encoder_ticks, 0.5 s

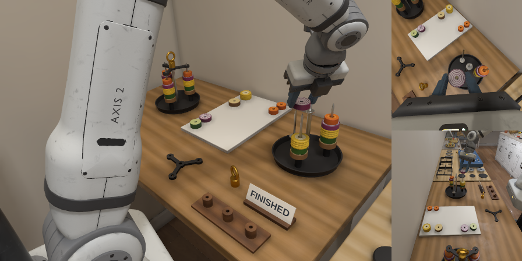R joints -1 17 109 38 47 90, 582 108 1063, 21 46 -87, 91 -41 0, 41. Torso joints 500. Base. Camera 72 -319 1393, 39 76 -52, 85 -52 -11
2039,2242,3283,2479,2588,3076,41,500,0,0,2048

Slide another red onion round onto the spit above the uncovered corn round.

2044,2246,3287,2483,2581,3070,38,500,0,0,2048
